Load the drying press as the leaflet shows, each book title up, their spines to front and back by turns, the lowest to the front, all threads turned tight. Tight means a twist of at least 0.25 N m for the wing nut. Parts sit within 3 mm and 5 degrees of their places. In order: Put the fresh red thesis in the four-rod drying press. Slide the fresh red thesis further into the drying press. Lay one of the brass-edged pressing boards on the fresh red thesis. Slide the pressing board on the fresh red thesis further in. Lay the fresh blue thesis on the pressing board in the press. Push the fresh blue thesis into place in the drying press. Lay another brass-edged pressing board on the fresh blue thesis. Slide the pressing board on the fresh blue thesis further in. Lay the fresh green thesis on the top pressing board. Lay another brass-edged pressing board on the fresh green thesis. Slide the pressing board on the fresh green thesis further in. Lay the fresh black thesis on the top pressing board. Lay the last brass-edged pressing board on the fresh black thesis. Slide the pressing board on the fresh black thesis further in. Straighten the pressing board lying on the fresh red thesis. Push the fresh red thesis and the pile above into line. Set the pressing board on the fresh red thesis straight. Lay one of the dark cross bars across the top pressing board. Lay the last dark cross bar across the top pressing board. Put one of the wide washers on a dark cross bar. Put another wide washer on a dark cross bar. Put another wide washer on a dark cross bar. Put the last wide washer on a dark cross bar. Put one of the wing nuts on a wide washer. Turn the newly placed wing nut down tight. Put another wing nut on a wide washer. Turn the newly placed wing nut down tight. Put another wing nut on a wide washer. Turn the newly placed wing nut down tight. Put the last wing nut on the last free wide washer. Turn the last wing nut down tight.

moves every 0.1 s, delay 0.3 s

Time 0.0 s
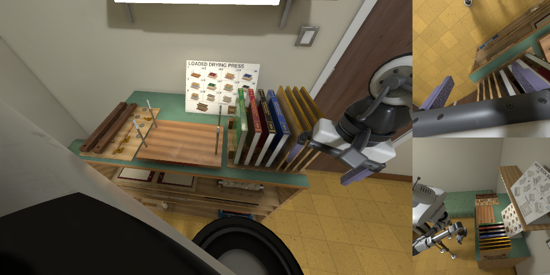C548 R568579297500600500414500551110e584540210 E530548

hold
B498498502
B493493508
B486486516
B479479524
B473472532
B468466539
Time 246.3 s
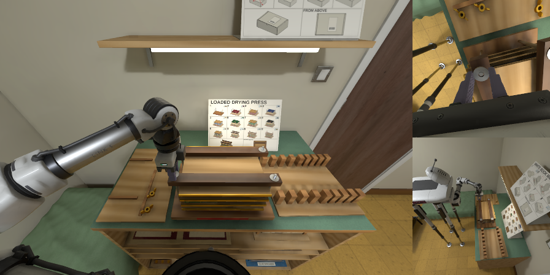C539 R474600327501600499503500600028e415554260 E500539

R500506500
R500506500
R500505500
R500504500
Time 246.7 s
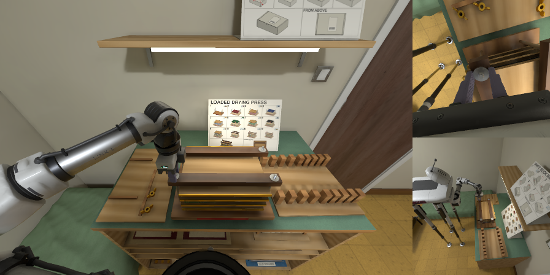C539 R474602327501600500503500600028e415554260 E500539

hold
hold
R500500500
hold
hold
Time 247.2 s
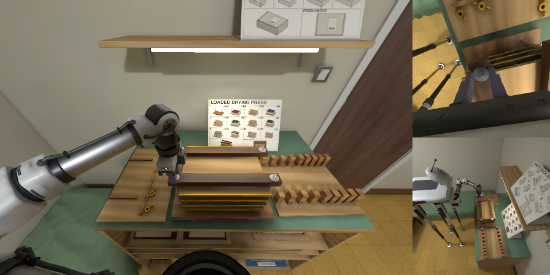C539 R474604327501600500503500600028e414555260 E500539

hold
R500500500500500500510
hold
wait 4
R500496500
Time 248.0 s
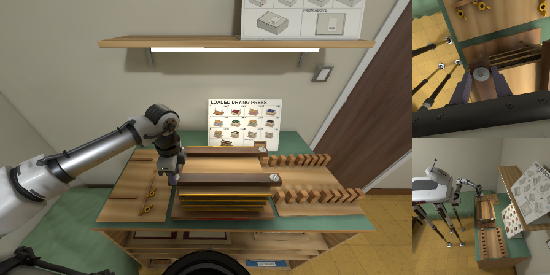C539 R474604327501600500503500600038e414555260 E500539

R500486500
R498477506500496500500
R492474518500487500500e507482508
R486479531500478500500e510479514
R481488541499472500500e510481519
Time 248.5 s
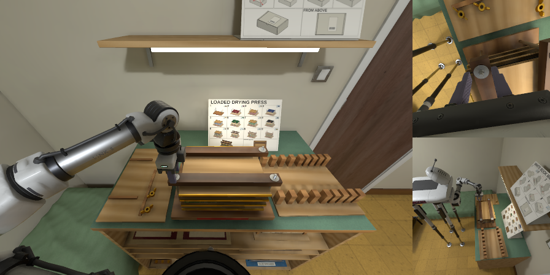C539 R474600327501600500503500600038e415554260 E500539

R479495546500468500500e511486524
R479497548500466500500e511488526
R479498548501466501497
R478498548501466501497e509504533
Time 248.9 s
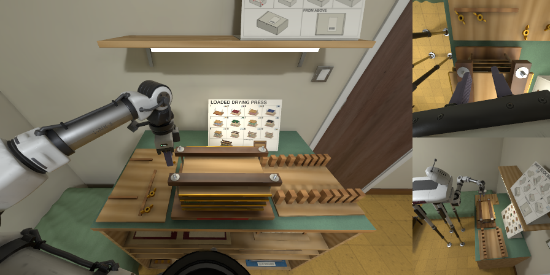C539 R468593340501600499472502596038e418547265 E500539

R478501547501466501497e509510534
R480505545500466500500e510509532
R482511541500466501500e512504528
R484520535500466501500e510505524
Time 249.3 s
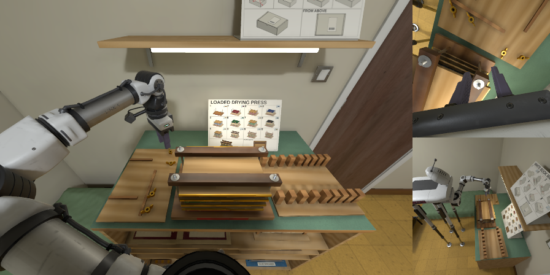C539 R460592360501600499431501572035e422545277 E500539

R486528531501466501500e508509521
R487532529501466501500e507512520
R487533529501466501500e508514521
R487532528500466500500e509515522
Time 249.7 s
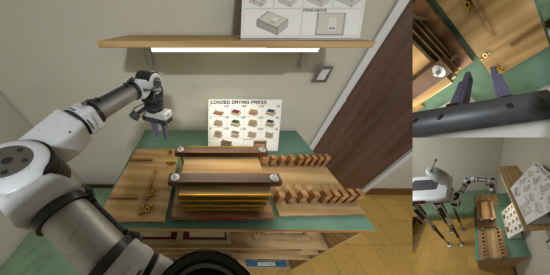C539 R452597376501600499405501532035e426547289 E500539

R488534528500466500500e510517523
R489537530501467501500e512519525
R494541530501471501500e514522526
R502545528501480500500e515526526
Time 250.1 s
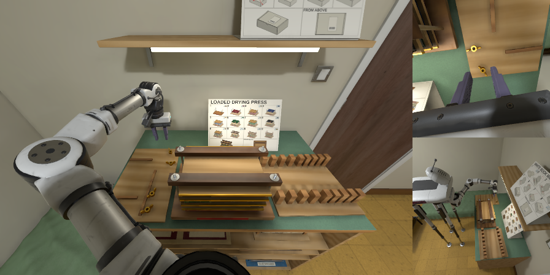C539 R447610387501600499401501484035e430553298 E500539

R508544524500490500500e515527522
R510535517500496500500e512521516
R508523511e508514509
R504511505e504505504
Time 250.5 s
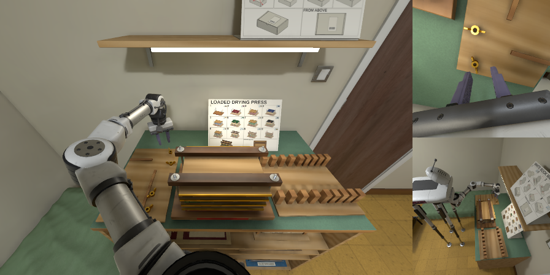C539 R446627399501600499413501451035e435561308 E500539

Re501501500
hold
hold
R500509500
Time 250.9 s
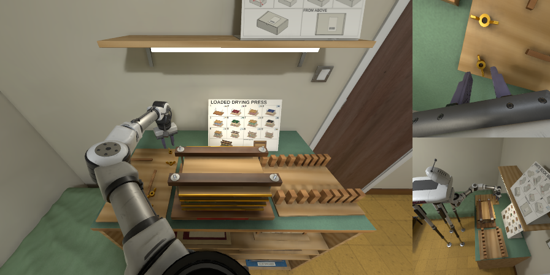C539 R449636403501600499414500449035e439568314 E500539

R501519499
R501526499
R501525499
R500520500
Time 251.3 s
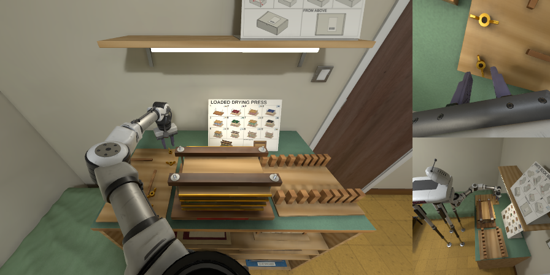C539 R449638403501600499414500449035e439569314 E500539

R501515500
R500508500
hold
hold
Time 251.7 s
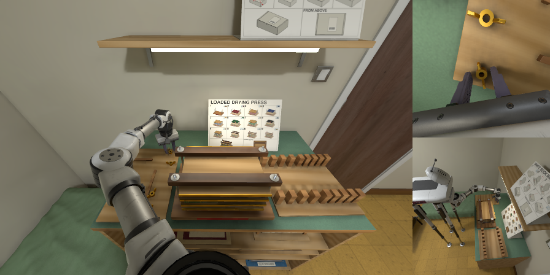C539 R449647402501600499414500449035e439574314 E500539

R500500500500500500465
hold
hold
hold
hold
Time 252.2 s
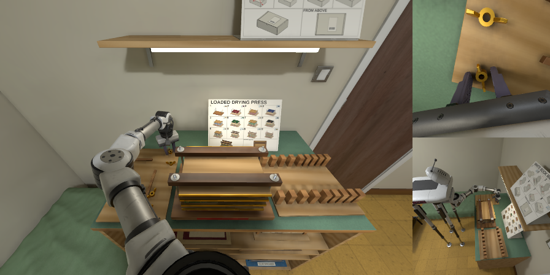C539 R449649402501600499414500449035e439575314 E500539

hold
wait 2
R500487500e500489498
R499472498
R497455490
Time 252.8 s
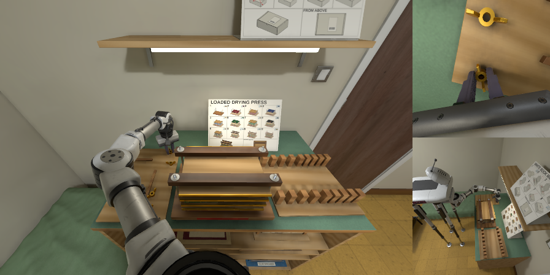C539 R449649402501600499414500449020e439575314 E500539

R496446480
R495439474e483463472
R496437471e486459471
R502437467500500500500e488460470
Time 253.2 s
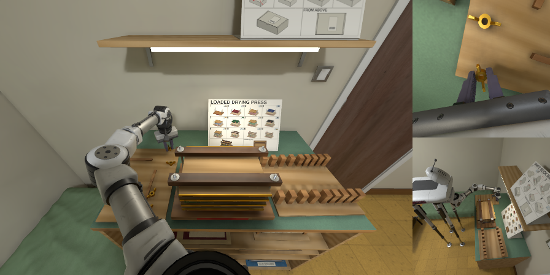C539 R449639401501600499414500449020e438569312 E500539

R509439464
R520445462e489478471
R530451462
R544462466e496486484
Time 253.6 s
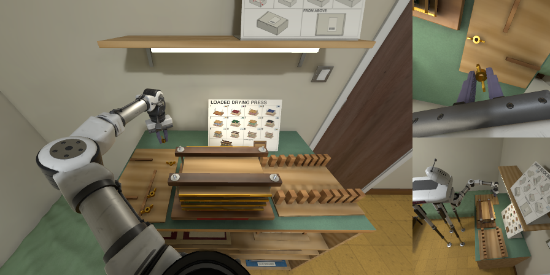C539 R447614389501600500414500449020e431554300 E500539

R556472472e501493497
R566486482e508498512
R570497490e515497521
R573501495e520499528
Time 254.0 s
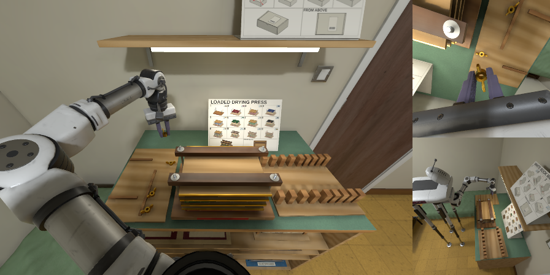C539 R459594375500600500414500449020e428545290 E500539

R573502496e522507534
R572502496
R572503496
R572502495e536494531
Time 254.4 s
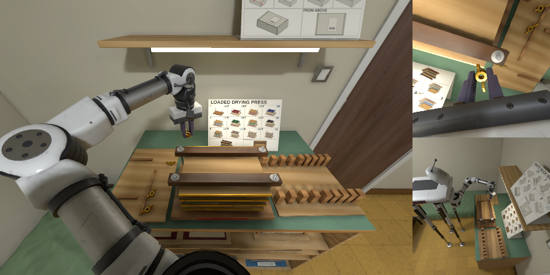C539 R486590369500600499414500449020e433543297 E500539

R572502495e540493530
R571502496e542505534
R570503496e545512535
R567505497e546509529
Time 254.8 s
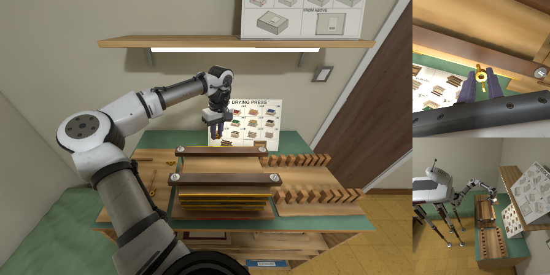C539 R515591367500600499414500449020e446544311 E500539

R560506498501500499500e545502522
R547505499
R532504500
R516503500
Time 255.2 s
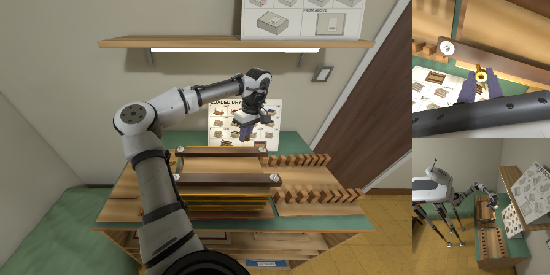C539 R543593365500600499414499450020e464546324 E500539

hold
R500500500
hold
hold
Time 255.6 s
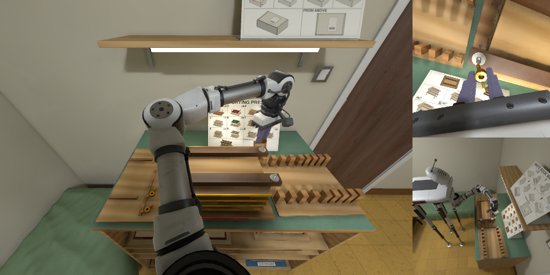C539 R558595365501600499414500449020e475547329 E500539

R500501499
R501502497
R502503496
R503503496
R503503496
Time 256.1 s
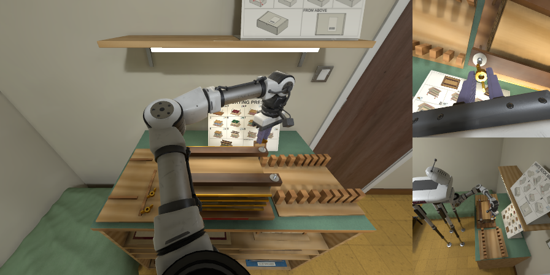C539 R558595365501600500414501449020e475547329 E500539

R503503495
R503503495
R502503496
R502504497
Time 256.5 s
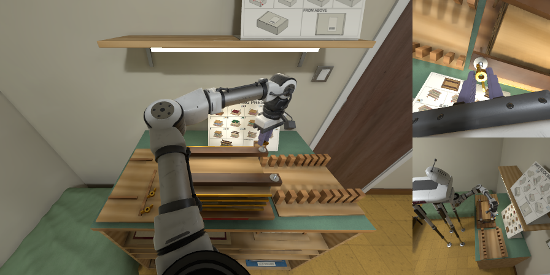C539 R559596363501600500414500449020e476548329 E500539

R501505499
R500505500
R500506500
R500506500
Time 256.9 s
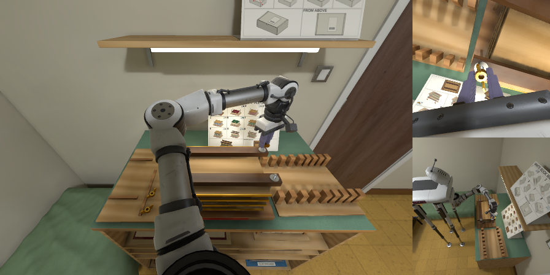C539 R560598362501600499414500449020e476548329 E500539

R500506500
R500505500
R500506500e500499500
R500505500
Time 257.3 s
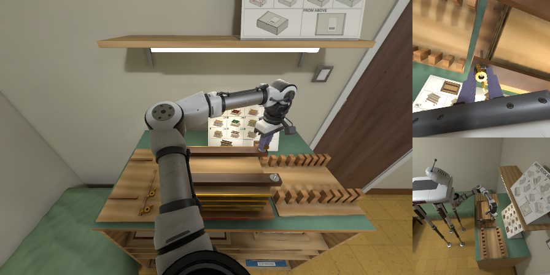C539 R560600362501600500414501449020e475549330 E500539

hold
hold
R500503500500521500500
R500503500500541500500
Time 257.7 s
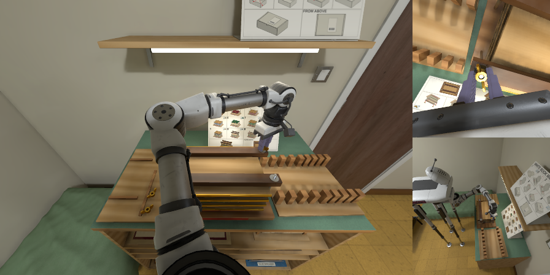C539 R560602362501600500414500449020e475550330 E500539

R500503500500553500500e500513504
R500503500500554501500
R500503500500554501500
R500503500499554501500e502512504
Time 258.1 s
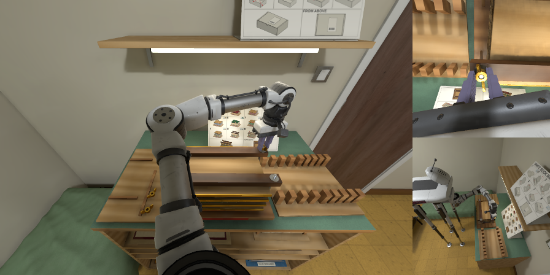C539 R560602362501600499402501482020e475552331 E500539

R500503500499554501500
R500503500500555501500e502510503
R500503500500555501500
R500503500500554501500e501508502
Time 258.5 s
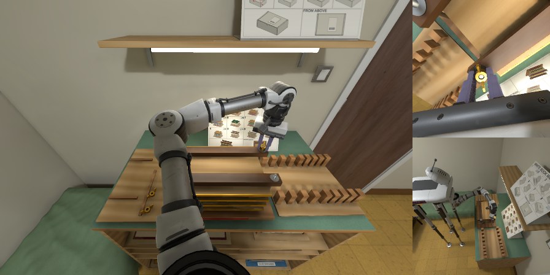C539 R560602362500600499416500554020e476557332 E500539

R500503500500554501500
R500503500500554501500e500499500
R500503500500555501500e499493498
R500503500500551501540
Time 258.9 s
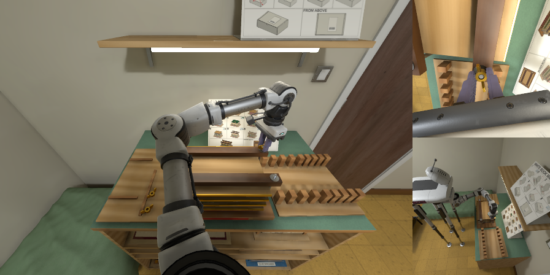C539 R560602362500600500475500597020e476560333 E500539

R500503500499534501500
hold
hold
hold
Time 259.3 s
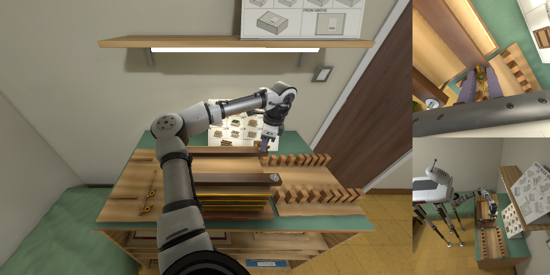C539 R560602362499600500544500590020e476559333 E500539

hold
hold
hold
R507500488501494500500e501494499
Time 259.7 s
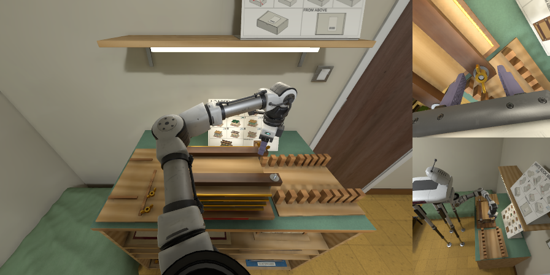C539 R560602362499600500549501587060e476561333 E500539

R513500475501488500500e503492499
R511499467500484500500e501493499
R502499469500484500500e494495497
R488500477500484499500e483496494
R477500486499484499500e476497491
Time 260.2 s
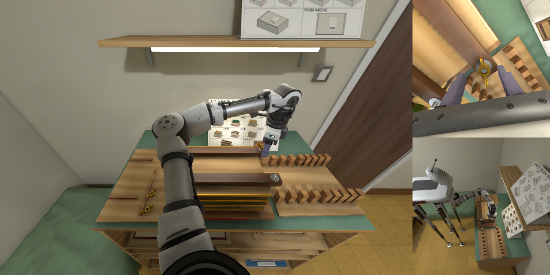C539 R562602357499600501542500591060e477559333 E500539

R473499500499483500500
R476500512499484500500
R487500523500484500500
R502500528500484500500
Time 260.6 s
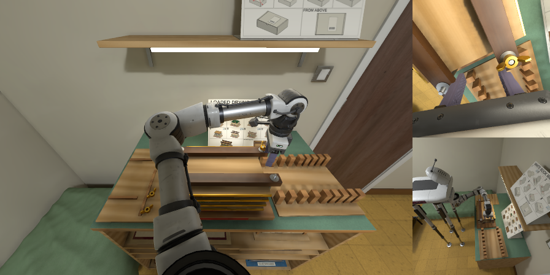C539 R559602348500600500521500598061e471557331 E500539

R520500525500483501500
R532501518500483501500e534494510
R537501504501484500500e534492508
R535500492501484500500e527493505
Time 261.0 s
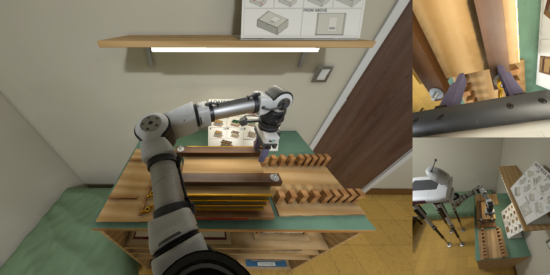C539 R554602355500600499498501600060e468557330 E500539

R524500480501484500500e515494502
R509499474500484500500e501494499
R491499475500485499500e485494495
R479499482500485499500e475495492
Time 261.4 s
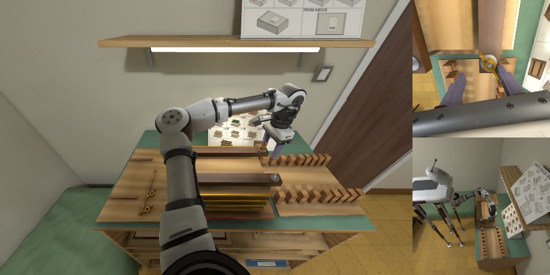C539 R567602358499600499475500597061e481555333 E500539

R473500495500484500500e473496491
R474500508500484500500
R485500523500484500500
R499500531500484500500
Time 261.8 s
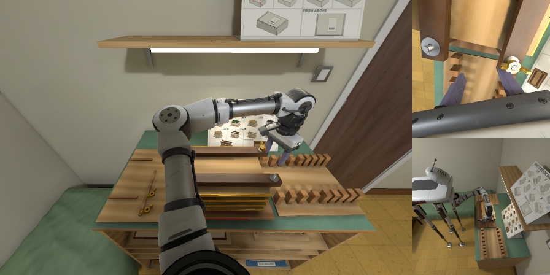C539 R566602349500600500454500589061e477553331 E500539

R514501533500483500500
R526501527500483500500e532498508
R533501514500484500500e535495507
R533500500501485500500
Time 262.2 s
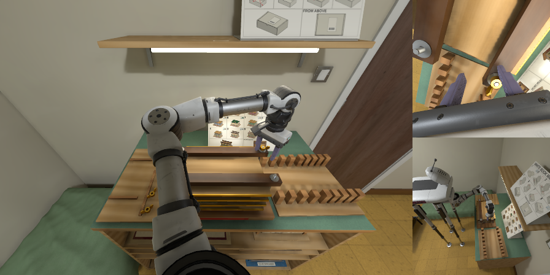C539 R560602356500600499435500576060e474553330 E500539

R523499485501485500500
R510499475500484499500
R495499472500484499500
R483499478500484500500e478490492
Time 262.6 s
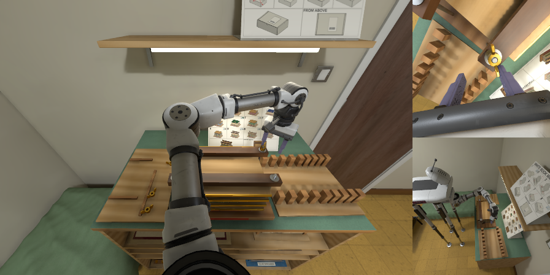C539 R571603362499600499419500559061e486551333 E500539

R475500491500484500500
R474500507500484500500
R480501524500484500500
R489501534499483500500
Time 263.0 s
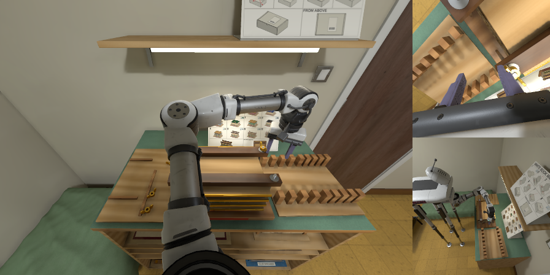C539 R570602353500600499408500540060e483549331 E500539

R503501537500483500500e516502505
R516500534500484500500e527499506
R525500520501485501500
R528500504500484500500
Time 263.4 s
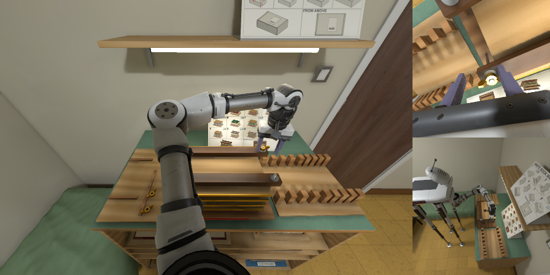C539 R563602360501600499402501518060e478549330 E500539

R523499487501484500500
R514499476501484499500e503504502
R500500472500485500500e489505500
R488500475500484499500
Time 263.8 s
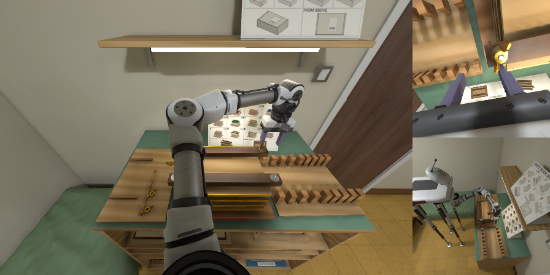C539 R571602368500600499400500495061e488548332 E500539

R476500489500483500500
R470499504500484500500
R472500521499484500500
R477501528499485500500
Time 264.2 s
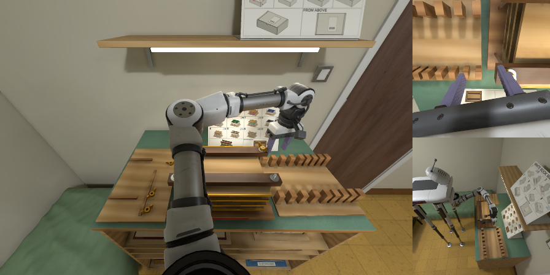C539 R572602359500600500404500473060e486549332 E500539

R484501513500490501500e492497497
R490501494e490494495
R496499487e493495496
R500499493500500500500e497499498
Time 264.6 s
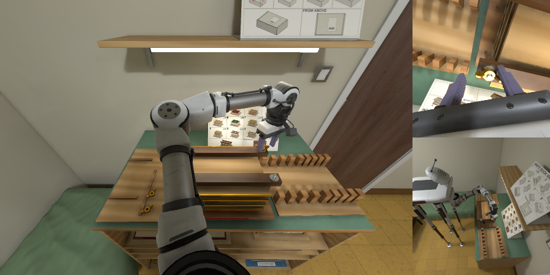C539 R563602364501600499412501452060e478549331 E500539

Re500498499
R500501501
hold
R500500500500500500497
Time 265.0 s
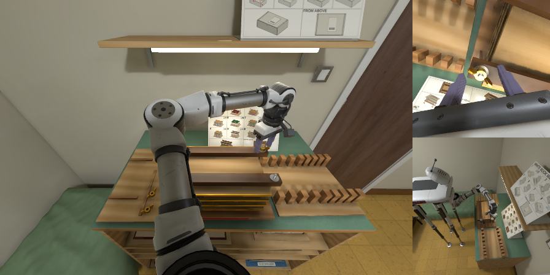C539 R560602362501600500414500449060e475547329 E500539

hold
hold
hold
R500500500500500500497
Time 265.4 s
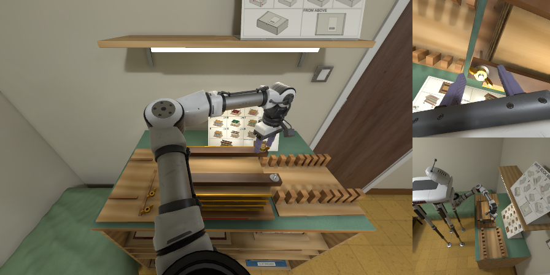C539 R560602362500600499414500449060e476547329 E500539

hold
R500500500500500500497
hold
R500500500500500500497
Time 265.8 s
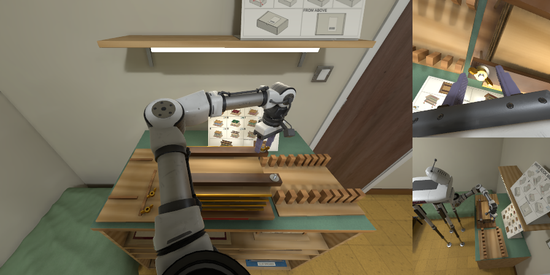C539 R560602362500600500414500449054e476547329 E500539

hold
R500500500500500500497
hold
R500500500500500500497
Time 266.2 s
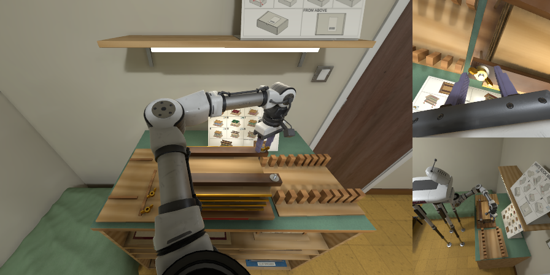C539 R560602362500600500414500449048e476547329 E500539

hold
R500500500500500500497
hold
R500500500500500500497
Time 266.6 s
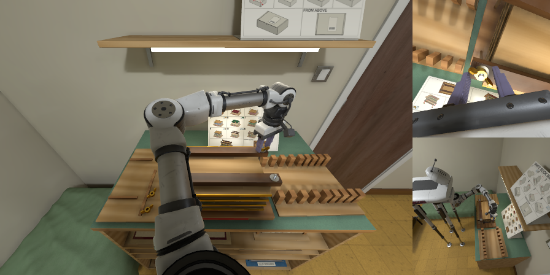C539 R560602362500600499414500449042e476547329 E500539

hold
R500500500500500500497
hold
R500500500500500500497
